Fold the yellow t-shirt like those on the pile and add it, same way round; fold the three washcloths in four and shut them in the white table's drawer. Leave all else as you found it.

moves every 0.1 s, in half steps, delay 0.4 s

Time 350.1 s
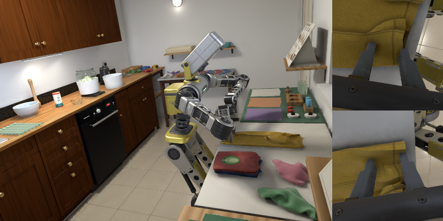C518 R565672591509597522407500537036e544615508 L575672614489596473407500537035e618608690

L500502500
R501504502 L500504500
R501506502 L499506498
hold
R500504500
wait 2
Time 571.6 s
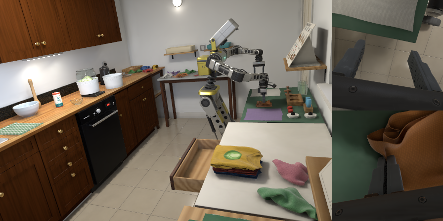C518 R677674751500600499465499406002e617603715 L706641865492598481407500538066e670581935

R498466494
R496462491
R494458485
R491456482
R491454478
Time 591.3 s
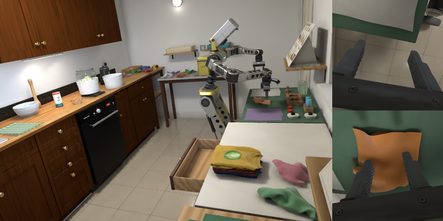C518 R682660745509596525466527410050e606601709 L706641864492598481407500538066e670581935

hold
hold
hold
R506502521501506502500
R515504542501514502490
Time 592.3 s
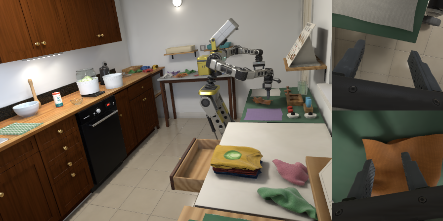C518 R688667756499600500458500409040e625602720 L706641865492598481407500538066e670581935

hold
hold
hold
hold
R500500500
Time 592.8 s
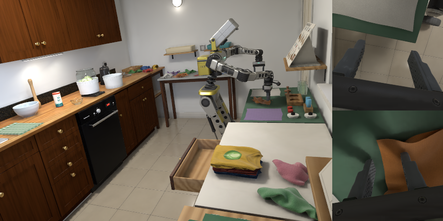C518 R690673762498600499449498414040e629606727 L706641864492598481407500538066e670581935

R500502500
R500506500
R500508500
R500508500
R500508500
R498508501
R498508501
hold
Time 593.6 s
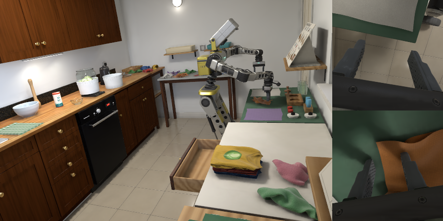C518 R690674762499600499449499414040e629607727 L706641864492598481407500538066e670581935

hold
R497508499502500499496
R497506497
R497506497503500501495
R496508495501500502500
R496508495500500500495
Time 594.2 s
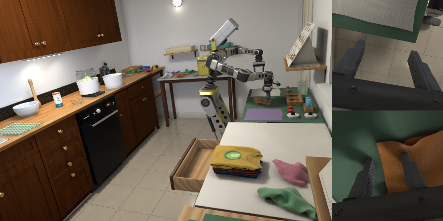C518 R690675762499600499449498414040e629607727 L706641865492598481407500538066e670581935

R495506493
R495506493501500502496
R495508493
R495508493500500500495
R494506491
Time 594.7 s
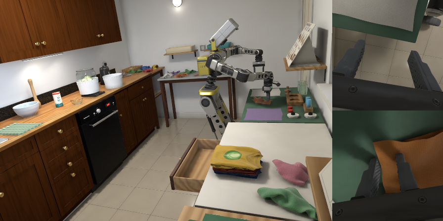C518 R690675761499600499449499414026e629607726 L706641865492598481407500538066e670581935

R494506491501500502496
R494506491
R494506491500500500494
R494508490500500500494
R494506491500500500495
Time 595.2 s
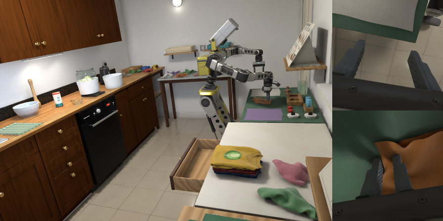C518 R689675760499600499450499414013e628607725 L706641865492598481407500538066e670581935

hold
R497508497
hold
hold
hold
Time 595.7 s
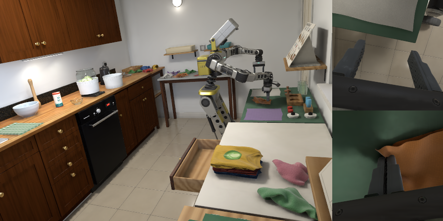C518 R688675758500600499450499414002e626607724 L706641865492598481407500538066e670581935

R496502495
R494496491
R494490491501502502500
R494484491
R494480490
R494478490502500499500
R493476488504500499500
R491474484506500498500
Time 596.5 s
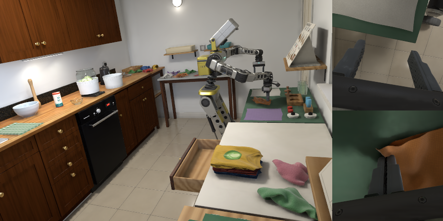C518 R687674757499600499449499414002e625606723 L706641864492598481407500538066e670581935

R490470480507498497500
R487470479509498494500
R487468477510500494500
R486470476511500496500
R487472473511498496500
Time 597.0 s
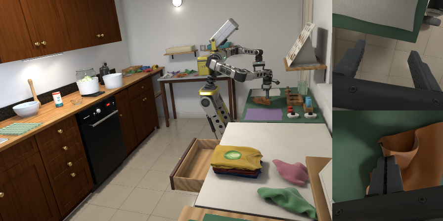C518 R685667754500600502449502414002e622604719 L706641864492598481407500538066e670581935

R486476471512498493500
R485478469514498492500
R485480469514496492500
R488484470514496492500
R489486472513496495500
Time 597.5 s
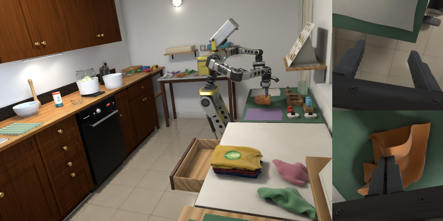C518 R681659747505599511451512414002e613601712 L706641864492598481407500538066e670581935

R490490474511498496500
R491490478510498494500
R492494480509498494500
R494494481509498496500
R493496483507498497500
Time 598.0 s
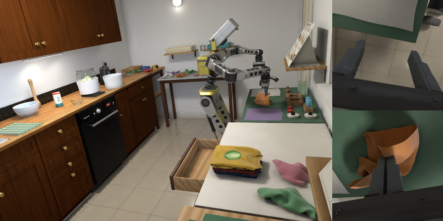C518 R678654740511597523454525415002e602599707 L706641864492598481407500538066e670581935

R494496485506500498500
R497498493504500499500
hold
hold
hold
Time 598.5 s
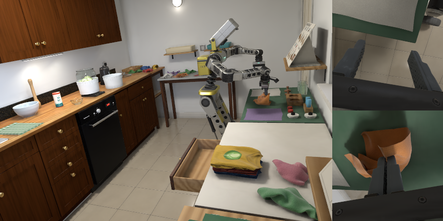C518 R675652734515593532457535417002e596598705 L706641864492598481407500538066e670581935

L499500498
L497500486
L494500474
L494500468
L493502466
L493502462e524496480
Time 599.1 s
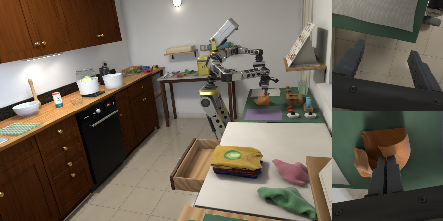C518 R675652733516593533458537417002e595598705 L706641864492598481407500538066e670581935

L492502460502500499500e526494474
L490504454e529498469
L488506449502500499492e530498468
L488506444
L489506440
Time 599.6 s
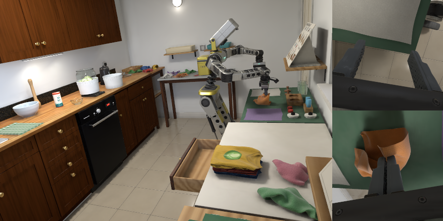C518 R675652733516593533458537417002e595598705 L704641855492598481407500538066e675581930

L488510434502498499500
L486512428
L485512424
L484514422501500497491
L484518422501498497500
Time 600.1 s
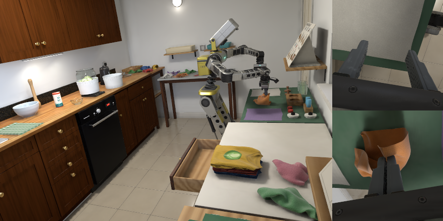C518 R675652733516593533458537417002e595598705 L700643840492598483407499538058e684581920

L485520420502498499500e526506420
Re499494498 L485520420e522504416
L484520418502500499500
L484522422
L485522424501498497491
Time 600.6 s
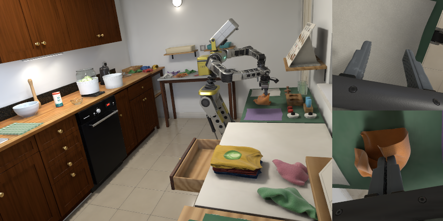C518 R675652733516593533458537417002e595598705 L696647819494599484407500536049e693583901

L486520428
L488518432502500499500
L490520437504500499500
L489520442506500498500
L490520448506500498500e486504432
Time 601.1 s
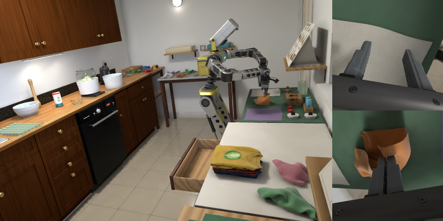C518 R675652733516593533458537417002e595598705 L691653797495599486407500536049e697586878

L491520452506500498500
L494520457505500496500
L493520462
L493518466504500499500
L494516470504500499500
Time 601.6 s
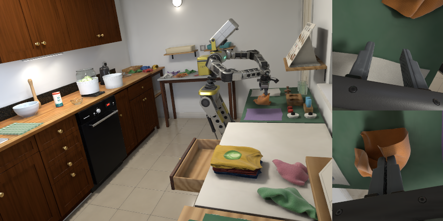C518 R675652733516593533458537417002e595598705 L688658781496600491407499536040e694589859

L495514472504500499500
L497514475504500499500
L498508486
hold
hold
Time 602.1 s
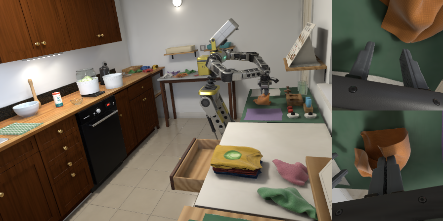C518 R675652733516593533458537417002e595598705 L686663772498600495407500536040e688592846

hold
R499500498 L502516488504500499500
L505534481506498500496
L501542482
L501540491502500499500
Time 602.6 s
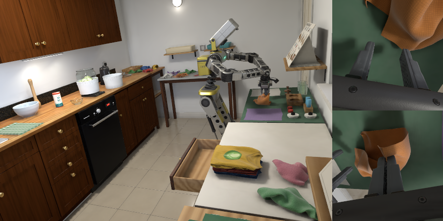C518 R675652733516593533458537417002e595598705 L686665769498600497407500536040e686593841

L501526497
hold
hold
hold
L500500500
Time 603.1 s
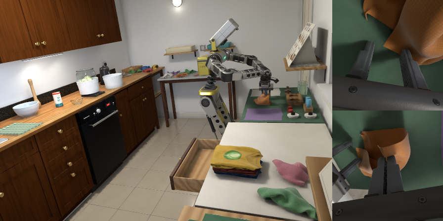C518 R675652733516593533458537417002e595598705 L686673766499600500406499535037e681598835

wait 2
L500502500
L500504500
L500506500
L500506500
L500508500
L500508500
hold
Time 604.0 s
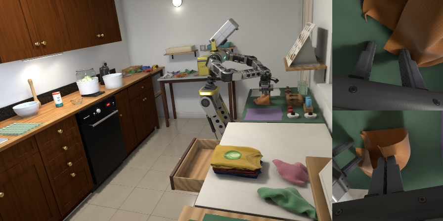C518 R675652733516593533458537417002e595598705 L687674766499600500406499535036e680599835

hold
L498508501500500500495
L496506501
L496506501501500497496
L494506502
L494506502499500498495
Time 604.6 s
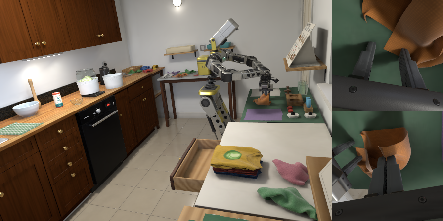C518 R675652733516593533458537417002e595598705 L687674766498600500406498535036e680600834

L494506502
L494506502500500500495
L493508503
L493506503500500500496
L493506503
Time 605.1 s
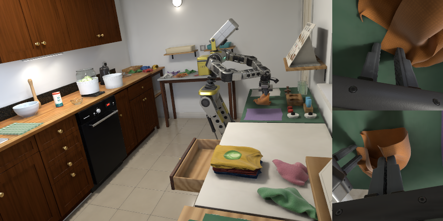C518 R675652733516593533458537417002e595598705 L685674766499600500406499535021e680599835

L493506503500500500494
L489506504502500499494
L493506503502500499495
hold
L496508501
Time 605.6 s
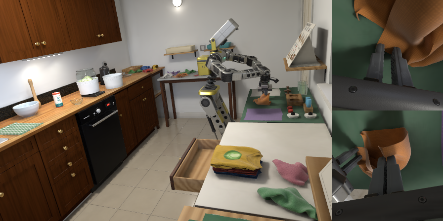C518 R675652733516593533458537417002e595598705 L684674766499600500406499535012e681599836

hold
L496506501
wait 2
L496498501501500502500
L498486501501500504520
L504476500501500504500
L508470499501500504528
L512476497501500504500
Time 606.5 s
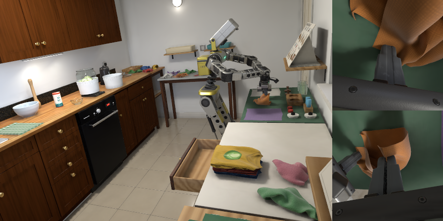C518 R675652733516593533458537417002e595598705 L683674767499600500406499535000e681599836

L516484496500500504500
L512494497501500504500
L506500500
L500502500500500500500
L500502500
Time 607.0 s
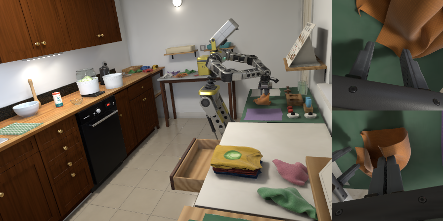C518 R675652733516593533458537417002e595598705 L684669767496600501406496535040e682597836

hold
hold
L501510497
L500522496499500498500
L500526496
